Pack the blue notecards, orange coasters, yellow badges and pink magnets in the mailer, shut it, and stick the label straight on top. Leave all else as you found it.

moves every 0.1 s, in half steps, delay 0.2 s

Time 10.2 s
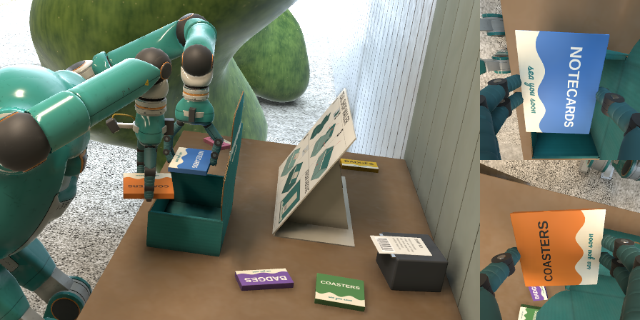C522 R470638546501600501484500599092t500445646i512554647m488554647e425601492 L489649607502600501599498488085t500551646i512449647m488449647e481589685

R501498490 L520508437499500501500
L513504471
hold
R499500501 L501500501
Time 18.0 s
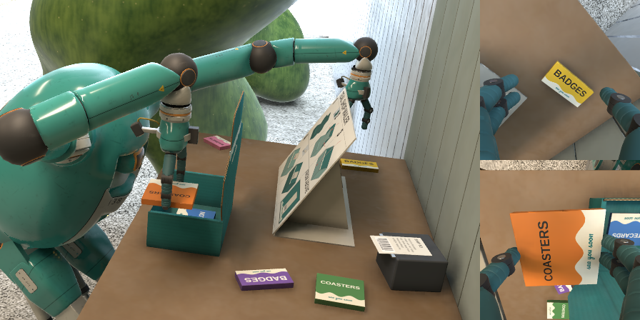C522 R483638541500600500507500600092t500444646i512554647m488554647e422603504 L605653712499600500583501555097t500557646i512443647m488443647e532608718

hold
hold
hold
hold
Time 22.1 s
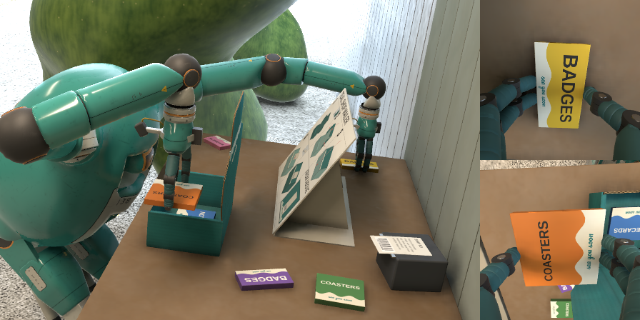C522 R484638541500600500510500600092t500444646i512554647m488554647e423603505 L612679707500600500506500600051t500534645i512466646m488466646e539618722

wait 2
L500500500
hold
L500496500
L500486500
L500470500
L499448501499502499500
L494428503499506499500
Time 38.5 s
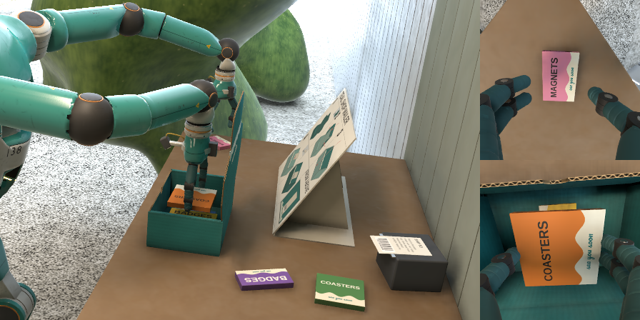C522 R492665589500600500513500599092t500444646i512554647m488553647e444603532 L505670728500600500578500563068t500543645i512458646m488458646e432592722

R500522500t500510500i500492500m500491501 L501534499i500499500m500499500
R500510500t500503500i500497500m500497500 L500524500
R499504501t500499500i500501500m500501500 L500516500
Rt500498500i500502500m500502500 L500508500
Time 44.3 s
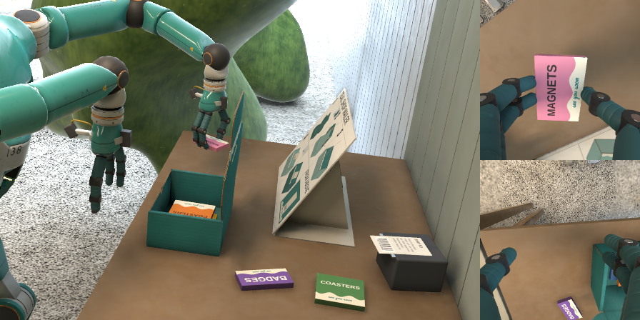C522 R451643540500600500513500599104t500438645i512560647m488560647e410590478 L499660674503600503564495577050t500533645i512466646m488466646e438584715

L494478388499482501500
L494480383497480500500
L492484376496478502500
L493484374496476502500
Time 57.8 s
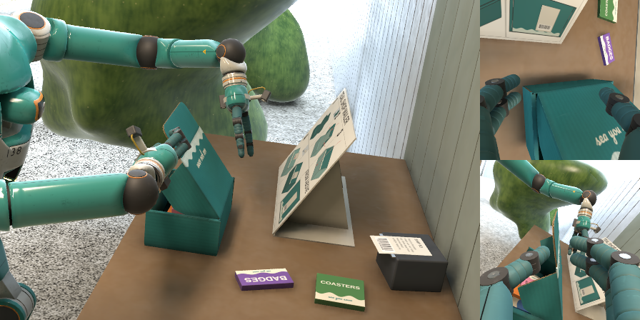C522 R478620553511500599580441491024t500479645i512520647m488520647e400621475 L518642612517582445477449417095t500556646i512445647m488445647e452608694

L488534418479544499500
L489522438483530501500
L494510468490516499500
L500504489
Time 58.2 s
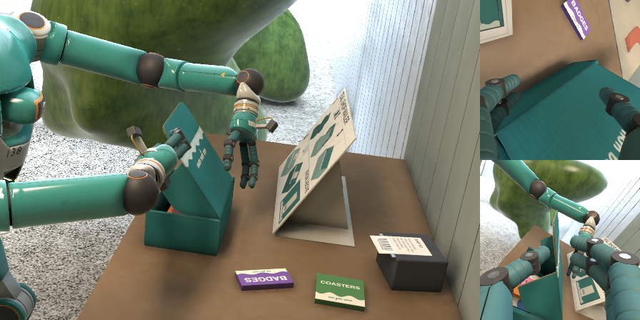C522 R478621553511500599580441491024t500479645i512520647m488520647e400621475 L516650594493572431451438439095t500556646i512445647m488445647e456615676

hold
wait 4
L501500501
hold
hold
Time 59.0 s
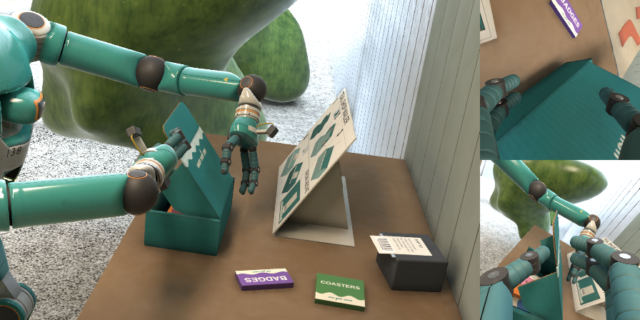C522 R478620553511500599580441491024t500479645i512520647m488520647e400621475 L515651592491570430448436443095t500556646i512445647m488445647e456616671

hold
R498500509t500501500i500499500m500499500 L496504496
R495502520501500499500e500516506 L490508493
R493502531e502526510 L485512489500498500500
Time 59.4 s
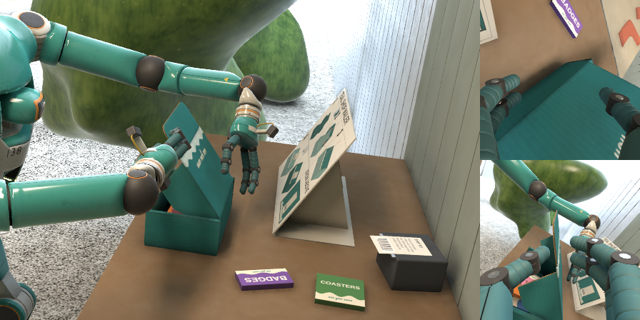C522 R478620554511500599580441491024t500479645i512520647m488520647e400621475 L515651592491570430448436443095t500556646i512445647m488445647e456616671

R492502539500498497500t500503500i500495500m500496500e503530514 L481514485
R495500541t500504500i500494500m500495500e508530518 L480516487
R499502540500500497500t500504500i500494500m500495500e509530519 L485516489
R503500532t500504501i500494500m500494500e509524517 L490512493
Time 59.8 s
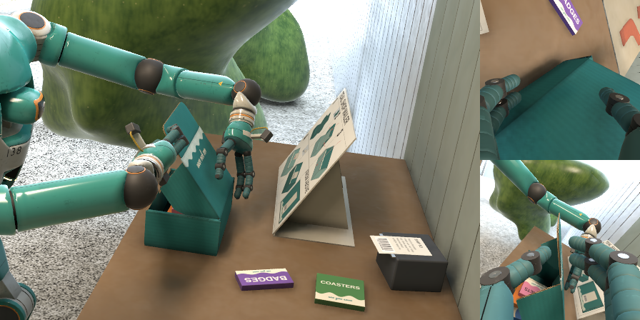C522 R476621561510500599579440492019t500481645i512517647m488517647e400625477 L512654589491570429448436443095t500556646i512445647m488445647e456619673

R502500524t500504501i500494500m500494500e508518512 L491510495
R500498511t500505500i500494500m500494500
Rt500506500i500494500m500494500
R500500500t500506500i500495500m500494500 L499500499501500499500
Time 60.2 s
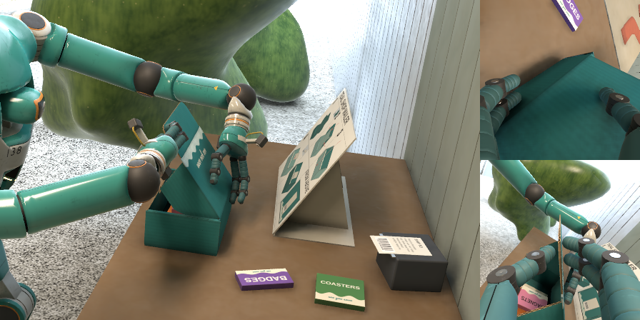C522 R477621567510500599579439492007t500486646i512510647m488511647e402630480 L510656588491570429448436443095t500557646i512445647m488445647e455621674

Rt500506499i500498499
Rt500507497i500494497m500495497
Rt500518490i500485492m500486492
Rt500527482i500477487m500478487
Rt500528481i500475486m500476486
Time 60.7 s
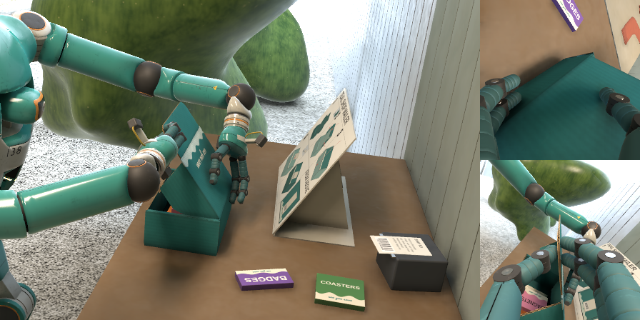C522 R477621567510500599579439492000t500491646i512507647m488507648e402630480 L510656588492571430448437443095t500557646i512445647m488445647e455621674

Rt500528481
R499500499498500493500
R496502499499500480500e496524510 Lt500499500
R492506500497500462500e491550522
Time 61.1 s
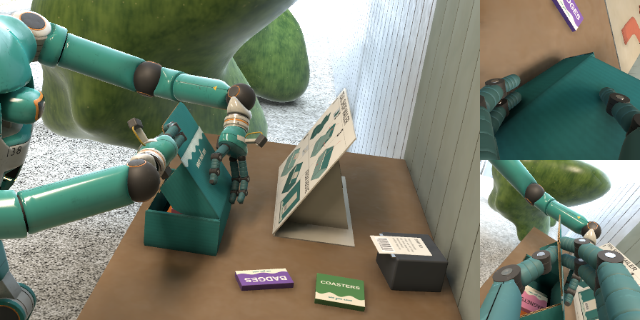C522 R477621567510500599579439492000t500492645i512506646m488506646e403631480 L510656588492571430448437443095t500557646i512445647m488445647e455621674

R487512499495500441500 L500502500501502499500
R483518501493502425500
R480526501492502417500i500474485m500479488 L499502499500502497500
R477534501492502411500 L497502500500502497500
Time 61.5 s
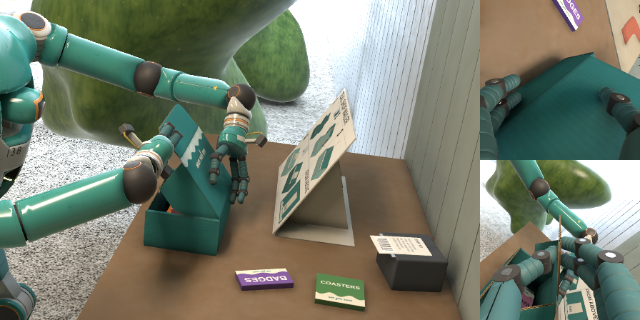C522 R475622567510500599560420494000t500492645i512507647m488505646e401638484 L510656588492571430448437443095t500557645i512445647m488445647e455621674

R477542501491502407500i500471484m500481490 L497502500501502499500
R483546501491502407500 L497502500501502499500
R489544500492502414500e481540529
R497542500492502420500 L499502499500502497500
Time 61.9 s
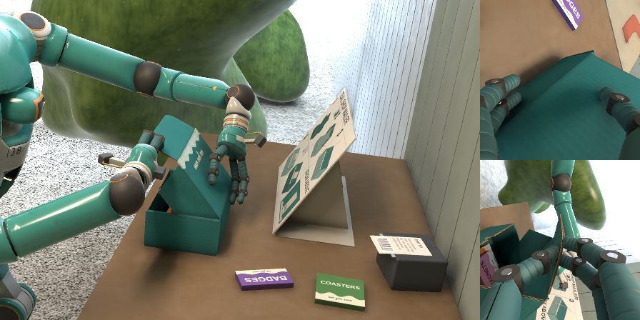C522 R470630568511499599500400499000t500492645i512509647m488503645e395650489 L509656588492571430446438443094t500556645i512445647m488445647e455621674

R503536500491502424500 L499502499501504496500
R506530500493502437500 L497502500
R507522498495500452500
R504508498498500482500t500515492i500484493m500491495
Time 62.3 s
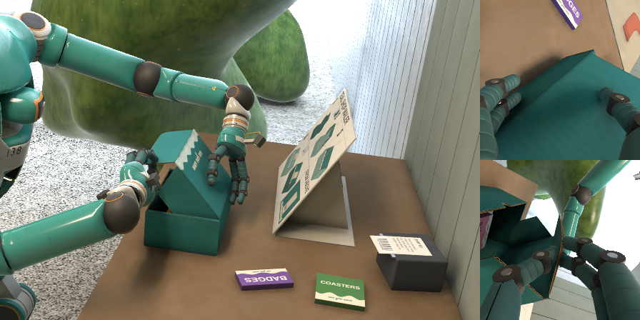C522 R469639568510499599445417505000t500492645i512509647m488503646e392658496 L509656587492571430445439444095t500557645i512445647m488445647e455621674

R500494500501500523500t500499500i500500501m500499500
R494482500505500559500t500499500i500502500m500501500e497478473
R493474502508500586500t500498500i500503500m500502500e497470462
R494472500508500594500t500497500i500503499m500503499e498466460
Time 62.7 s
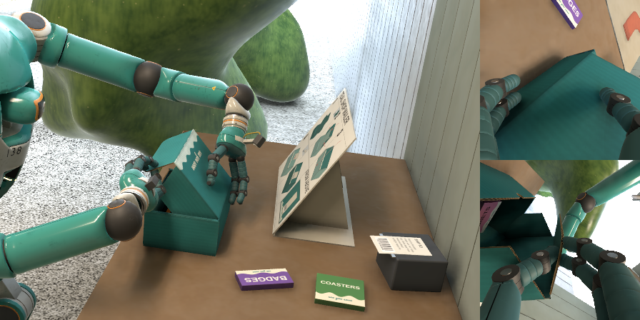C522 R469641568510500600435424506000t500491645i512509647m488504646e392659498 L509656587492571430444439444095t500557645i512445647m488445647e455621674

R496476496506500587500t500492500i500507499m500509499e500468465
R496480480507498575500t500491500i500508499m500513499e497468468
R494490462507498563500i500506500m500513499e490470466
R495490452496506551500t500504499i500496499m500498500
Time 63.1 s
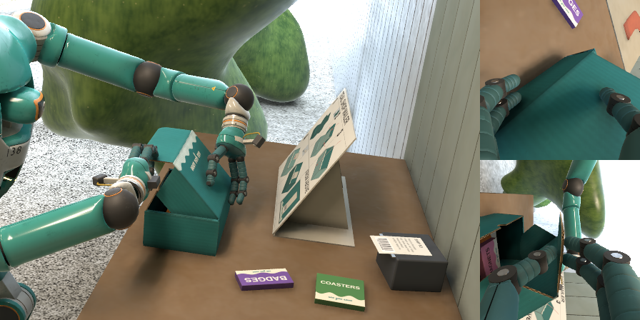C522 R468635567511500599493400501008t500487645i512514647m488510647e392653490 L509657588492571431444439444095t500557645i512445647m488445647e454621674

R498482455479516540500t500515495i500487496m500486497
R496470466463524528500t500504500i500495500m500497501 L500500500501502499500
R488464481450530522500t500501502i500497501m500497501 L499500499503502497500
R480466495447530519500t500504499i500496499m500496499 L497502500503502497500
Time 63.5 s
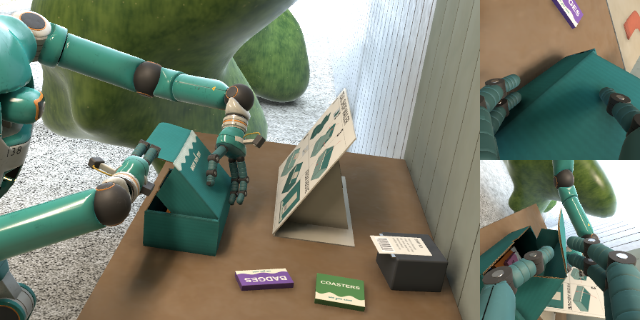C522 R468632558515509598532405503009t500487644i512514646m488514646e389643480 L509657587492572431444439444095t500557645i512445647m488445647e454621674

R476468505455526519500t500500501i500499501m500499501 L497504500503504497500
R471470517467520521500 L497504500503504497500
R466472528474514525500i500502501m500502501 L497504500503504497500
R462474544480510536500t500498501
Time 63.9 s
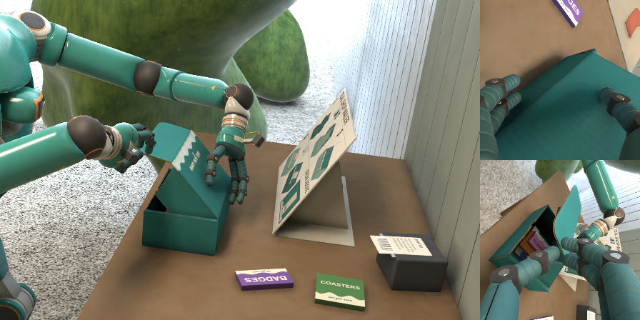C522 R464626556531545584549417527001t500491644i512509645m488509646e385614467 L508657588492573432442441444095t500557645i512445647m488445647e455621674

R462474565485508546500 Lt500498500
R466480581489512550500
R475490586491518549500
R484502583490524543500
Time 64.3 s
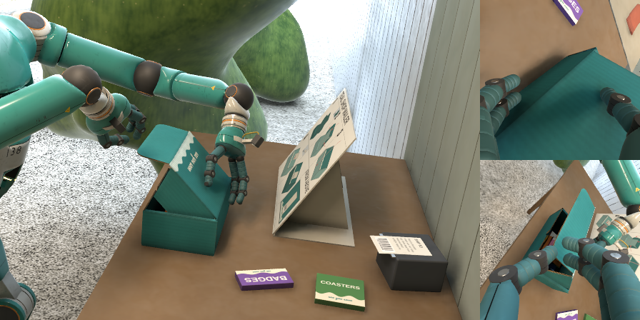C522 R457620565524565573571437533005t500488646i512511646m488511647e395601469 L508657588492573432441442444095t500557645i512445647m488445647e455620674

R492510574487530537500
R497522565487536534500 Lt500497501
R501534564484544535500
R504540555483544530500
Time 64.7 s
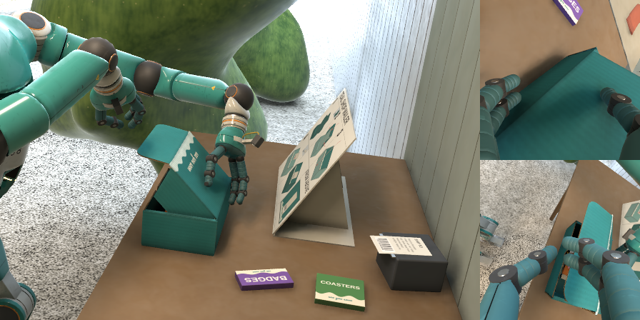C522 R453620583513576564591466522006t500488646i512511646m488511647e414598481 L508657588491573432441442444096t500558645i512445647m488445647e455620674

R505536542485538525500
R502526524491526516500
R500512508496512507500 Lt500496500
hold
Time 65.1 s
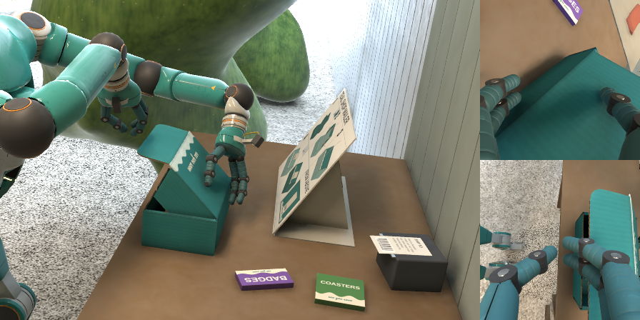C522 R454627593513584552599486498006t500488646i512511646m488511647e428595494 L508657588491573432441442445095t500557646i512445647m488445647e455620674

R500500500
hold
R506506500
R514516499
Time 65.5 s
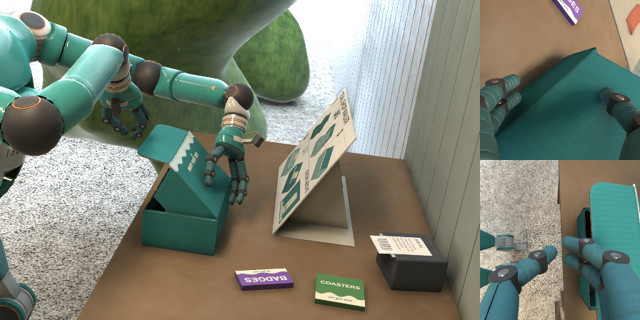C522 R454630595513586549599491490006t500488646i512511646m488511647e429595496 L508657587491573432441442445095t500556645i512445647m488445647e455620674

R520528499
R520538499500500497500
R517546499500502492500 L500502500503502497500
R513550498500502489500m500506502e494518492
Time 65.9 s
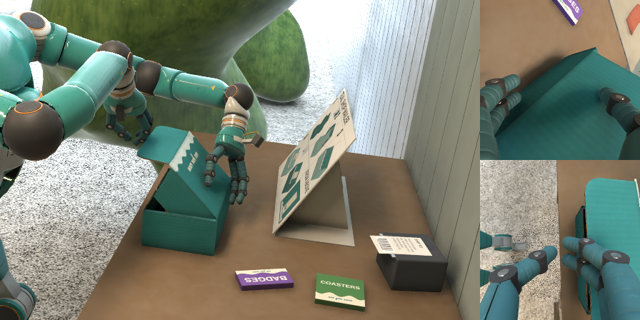C522 R457634595513586549599491490004t500488646i512511646m488507645e429597496 L508657587492573432441442444094t500556645i512445647m488445647e455620674

R513550498499500483500m500508503 L497506500t500498501
R514550497498500479500m500509503 L497506500503502497500
R518546498499500477500m500510503 L497506500
R524540498499500477500m500510503 L496506499503504497500
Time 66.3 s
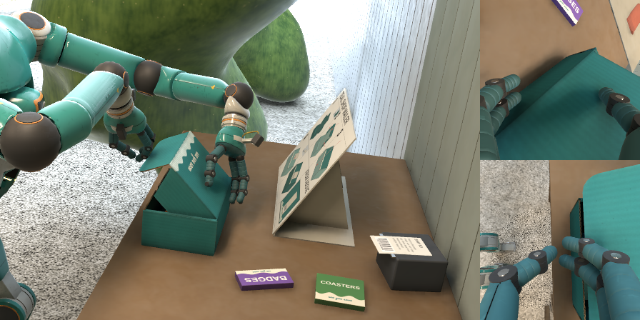C522 R459645595521585548598481490003t500488646i512511646m488506645e428602495 L508657588492574433440443444094t500556646i512445647m488445647e455620674

R527534497499500477500m500510503 L496508499504504496500t500499500
R530530497496500478500 L494508500504506496500
R527526497498502479500m500508502 L497506500504506496500
R527520497499502480500 L494508500507506495500
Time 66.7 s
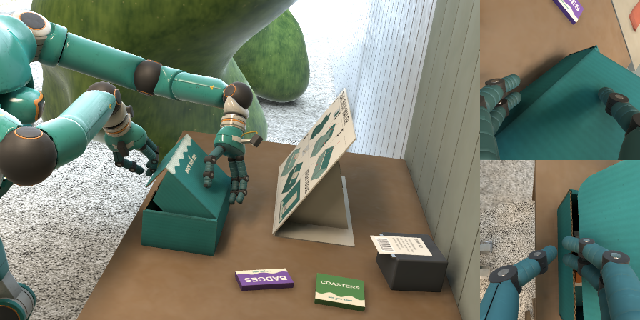C522 R464653594535581547593465491006t500488646i512511646m488511647e427608494 L508657587492575434438445445094t500556646i512445647m488445647e455620674

R521516498499500486500 L494508500510506493500
R515510498500500492500m500505501 L494508500511508491500
R507506498 L493510499512510492500t500499500
R503504500 L490512499515512492500t500499500
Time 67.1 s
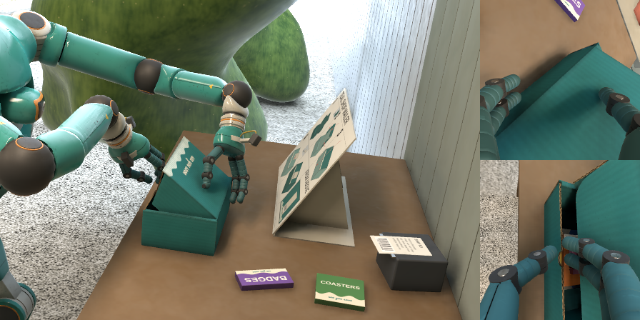C522 R469657594545577546588454491006t500488646i512511646m488512647e426612494 L508657588493577437434449444094t500556646i512445647m488445647e455619674

R500502500m500505501 L490514499517512491500
R496498499 L489516498518510492500
R490490496 L489520498521510492500
R484480491 L490522496527512492500
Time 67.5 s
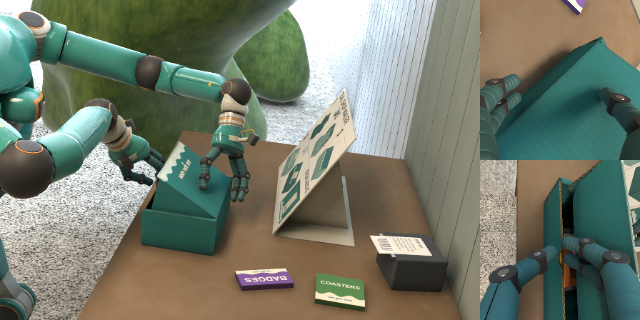C522 R469658594546576546588453490006t500488646i512511646m488511647e426614494 L507657587494583444429457444095t500557645i512445647m488445647e456616672

R481476488m500506502 L488522495529512492500
R480476490 L491520495531510490500
R484484494m500503501 L494516495529508492500t500500501
R491492498m500497499 L497508494525504493500
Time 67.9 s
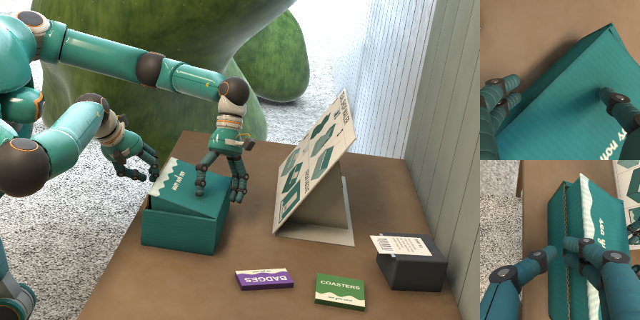C522 R465654592546576546588453490007t500488646i512511646m488514648e425612493 L505660587494591459424469443094t500556645i512445647m488445647e458613667

Rm500496499 L498510496520502496500
Rm500496499 L500508497514502497500
L500510497511502497500
hold
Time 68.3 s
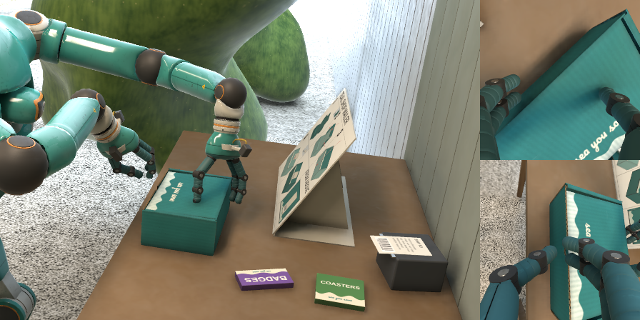C522 R463653592546576546588453490007t500488646i512511646m488513647e424611492 L505661587496596473421481442095t500556646i512445647m488445647e458609660

L497512497
hold
hold
R501492499t500492500i500508501m500508500 L499504499t500491500i500507500m500508500
R504482498t500488500i500512501m500512500 L501492499t500488500i500511500m500512500
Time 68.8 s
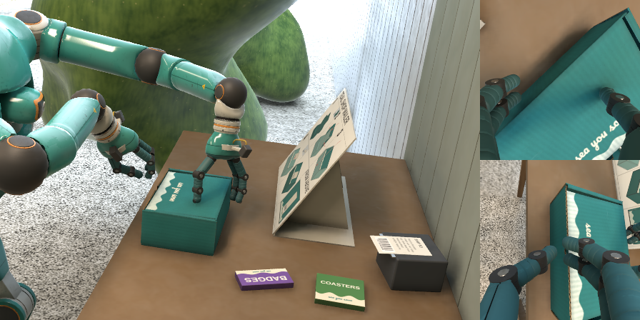C522 R463653592546576546588453490006t500488646i512511646m488511647e424611492 L505661587496597476421482442095t500557646i512445647m488445647e458608658

R506470500i500511500e506472500 L504472498t500488500i500511500m500512500
R506464500 L507450498t500505500i500494500m500494500
R506468500 L507436498
R504478498 L504436498
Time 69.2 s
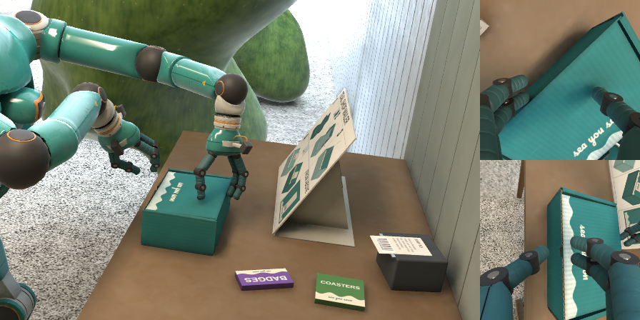C522 R464648592546576546588453490027t500477646i512521647m488522647e425608491 L506657586497597477421484441074t500546646i512455647m488455647e459606657

R501488499 L501450499
L500466500
L500484500
hold
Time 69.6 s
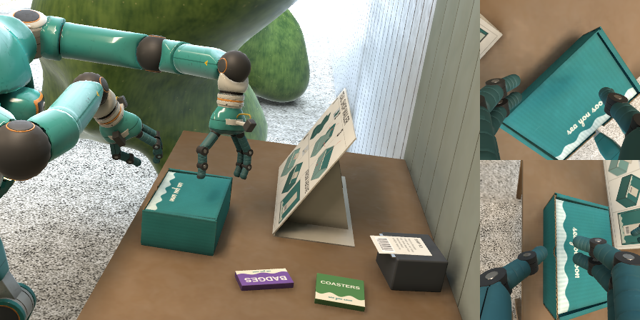C522 R464644591546576546588453490030t500476646i512523647m488523647e425604491 L506645586497597477421484441094t500556646i512445647m488445647e459599656

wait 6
B500499501
B501496504
B503492508
B504487512
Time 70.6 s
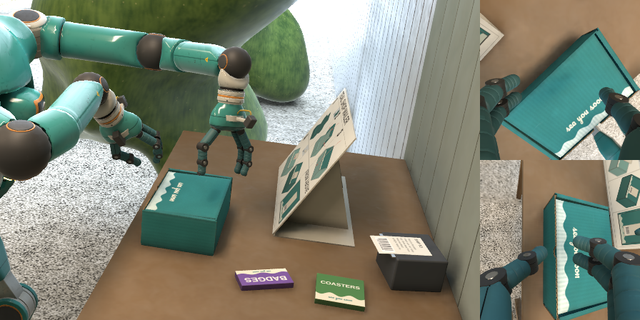C522 R464644591546576546588453490030t500476646i512523647m488523647e425604491 L506644586497597477421484441094t500556646i512445647m488445647e459598656

B505482516
B507478520
B508474523
B509471526
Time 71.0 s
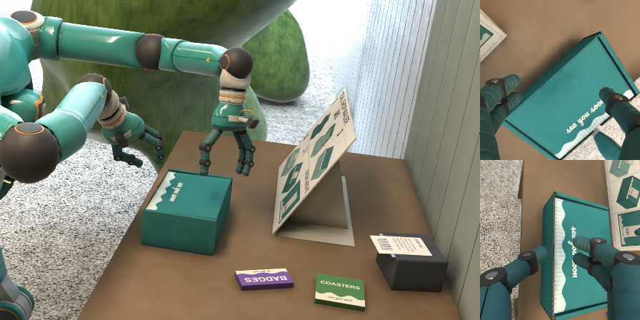C522 R466644590544576547588453493030t500476646i512523647m488523647e430604489 L508644586498597477423484439094t500556646i512445647m488445647e458598654

B510469529
B511467531
B511465533
B512463534
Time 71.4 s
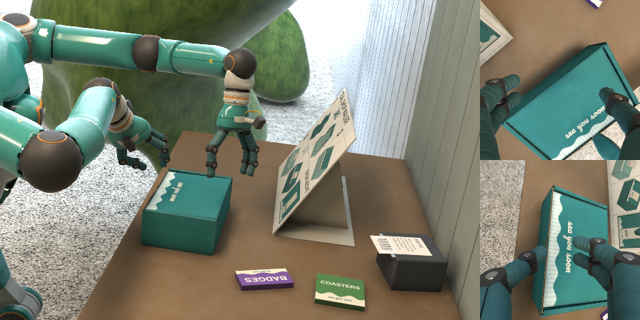C522 R469644586540576550588453500030t500476646i512523647m488523647e441604482 L511644585500597477428484433094t500556646i512445647m488445647e457598649

B512462535
B512462535
L500502500 B512463534
B512464533
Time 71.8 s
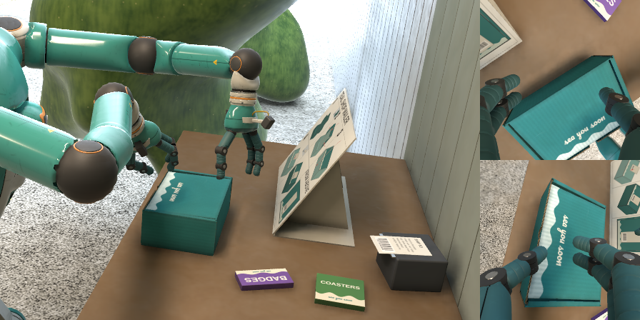C522 R474644581535576554588453509030t500476646i512523647m488523647e457604475 L516644585502597477435484426094t500556646i512445647m488445647e455598643

B511465532
B511467530
B510470528
B509473526
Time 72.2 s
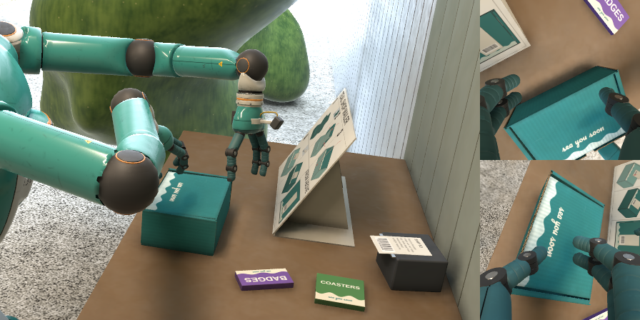C522 R479644577529576558587453518030t500476646i512523647m488523647e473604470 L521644585505597478443484420094t500556646i512445647m488445647e454598637

B507476522
B506480518
B505484514
B503489511
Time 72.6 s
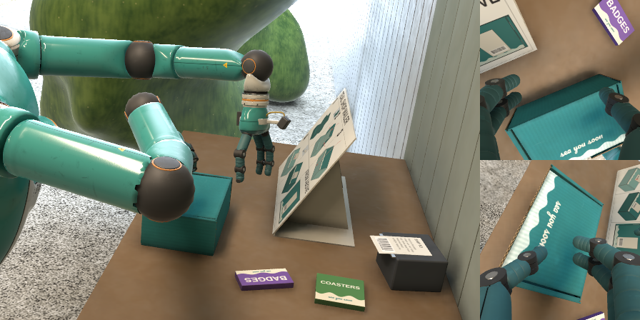C522 R484644574525576560585453525030t500476646i512523647m488523647e485604467 L524644586506597478449484415094t500556646i512445647m488445647e454598632

B502493507
hold
hold
hold
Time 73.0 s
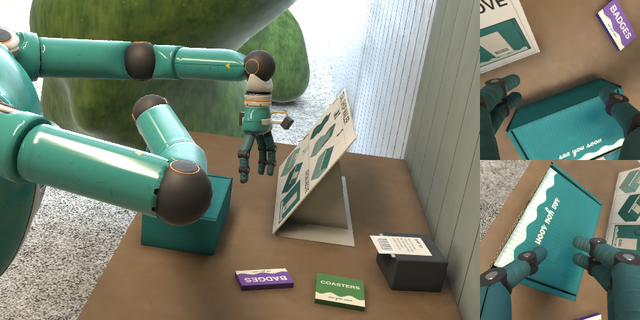C522 R485644573523576560584453527030t500476646i512523647m488523647e491604466 L526644586507597478452484414094t500556646i512445647m488445647e454598630

R515504489499500501500t500504500i500496500m500496500 L497498503503496500500t500492500i500504500m500505500
R537508477499502504500t500507498i500495499m500494498 L492496506506490503500t500485500i500511500m500512500
R568512459499504507500t500503500i500497500m500497500 L474492514513480504500t500487500i500511500
R597516445496504507500t500507498i500495499m500494499 L455490519520470508500t500493500i500511500m500512500
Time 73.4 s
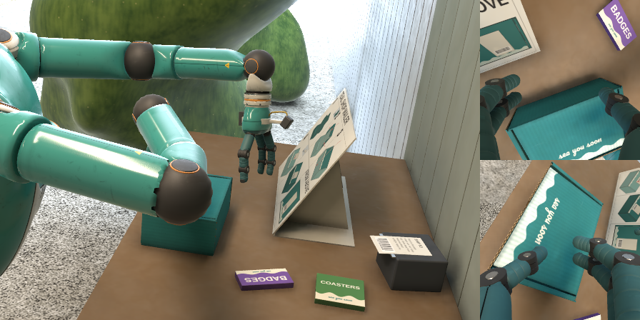C522 R486644573522577560584454528029t500477646i512522647m488522647e491604465 L525644586507597479453485413092t500555646i512446647m488446647e454598630

R616514441492508503500t500499501i500500501m500500501 L443488524523464508500i500511500m500512500
R624510445487512496500m500501500 L443488524523464508500t500498500i500512500m500512500
R626504455484516485500i500501500e500480497 L454490520519470506500t500495500i500512500m500512500
R622500465479522473500 L469492513512480505500t500489500i500512500m500512500
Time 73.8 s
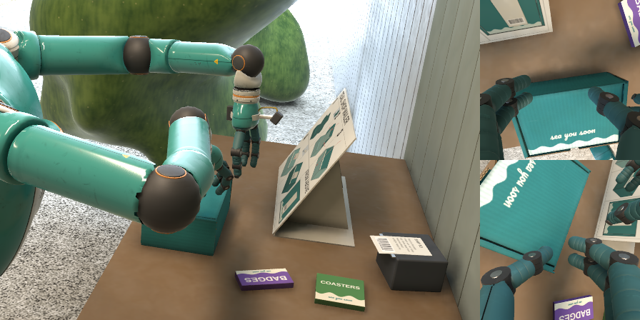C522 R505647562521580557587458526017t500483645i512518646m488517646e487602454 L517642590506600493472495404066t500543646i512459647m488461647e452595636

R621498478476528459500 L485496508507490504500t500488500i500507500m500505500
R618500489475532450500 Lt500488500i500506500m500506500
R625502501478536441500 Lt500497499i500504499m500504499
R631506509482538437500e522530583 Lt500488496i500513497m500513497
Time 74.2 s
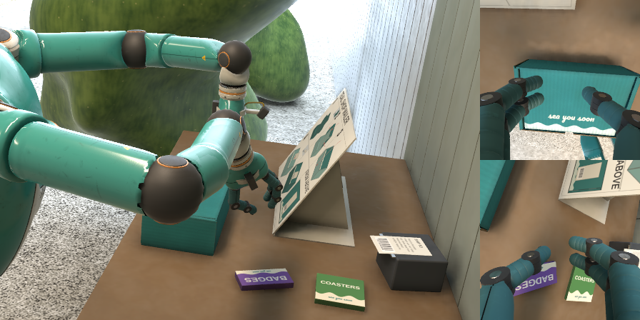C522 R532648553543581540582446520021t500480646i512519646m488519646e488599457 L510640594503600504487505401043t500533646i512473647m488474647e450593639

R625514506491536445500e516538577 Lt500496499i500503499m500502499
R613518501501528457500e507542563 Lt500487497i500508498m500507498
R583518495504520472500e502536542 Lt500502502i500496501m500495501
R554512495505512483500 Lt500503502
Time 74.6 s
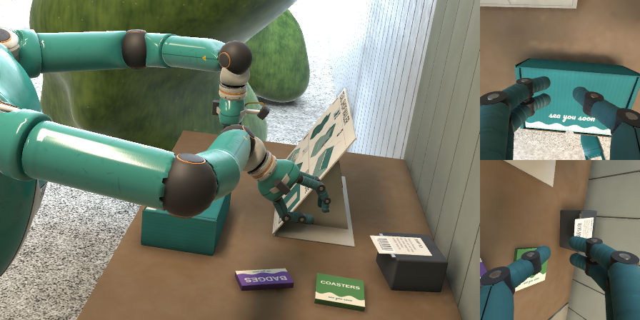C522 R560649552579560513559420511022t500480646i512519646m488519646e493605473 L510640594503600505487505401024t500523644i512481645m488482645e450593638

R525510496502504491500 Lm500495502
Li500497501
R500500500501500499500
hold
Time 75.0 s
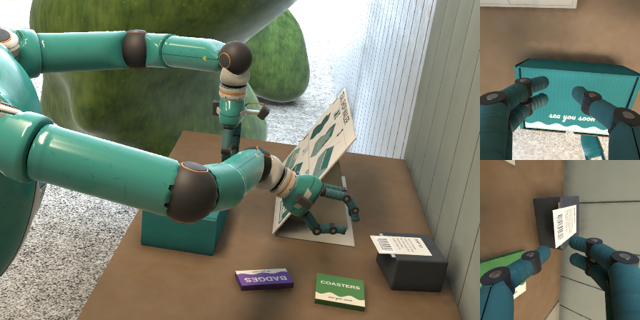C522 R574652550588548506548412504022t500480646i512519646m488519646e493610479 L510640594503600505487505401028t500523645i512478646m488478646e450593638

R501502501
R507510501500500494500
R514518502501500490500
R523530505502500483500
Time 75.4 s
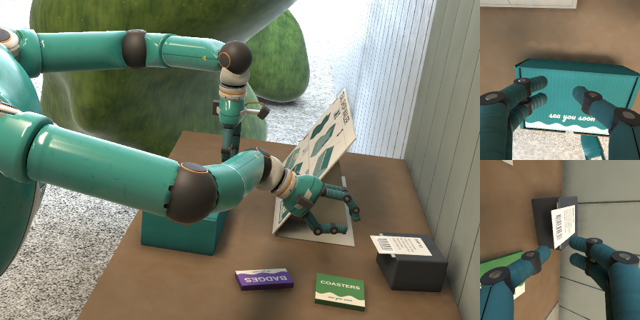C522 R574652550588547507547412504022t500480646i512519646m488519646e493610479 L510640594503600505487505401030t500524646i512477647m488477647e450593638

R533538506503500479500
R536544506502500477500
R537540504502500477500
R537530504502500483500e492528536
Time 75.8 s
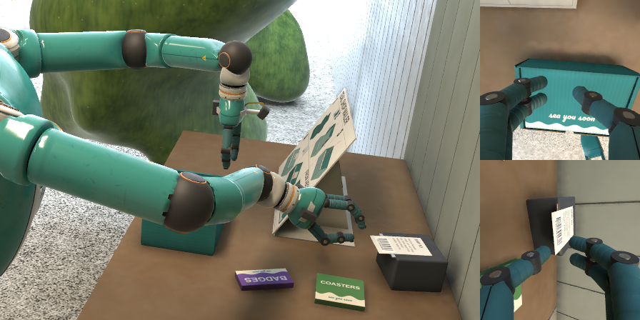C522 R579657551593537507537407503022t500480646i512519646m488519646e492617482 L510640594503600505487505401030t500524646i512477647m488477647e450593638

R534516504501500490500t500505499i500497500m500496500e496512534
R531504504t500506499i500496500
R524504503t500505500i500496500m500495500
R518500501t500504500i500496500m500495500
